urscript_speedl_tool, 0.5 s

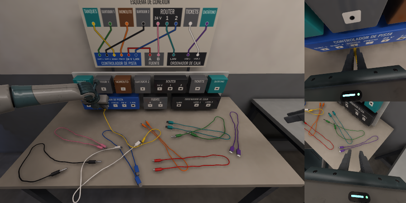R 549 346 368, -34 82 47, 81 0 58, 30. L -308 519 645, -1 83 56, 100 0 1, 11. Base. Head 0 36. Camera 589, 0 59 81, 100 0 0

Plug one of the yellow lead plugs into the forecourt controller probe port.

speedl(in_tool([0.000, 0.000, 0.000, 0.00, 0.00, 0.00]), a=5) # right
rq_move(196) # right
speedl(in_tool([0.008, 0.000, 0.002, 0.00, -0.04, 0.00]), a=5) # left
rq_move(254) # left
set_base([0.000, 0.000, 0.000])
set_head([0.00, 0.00])
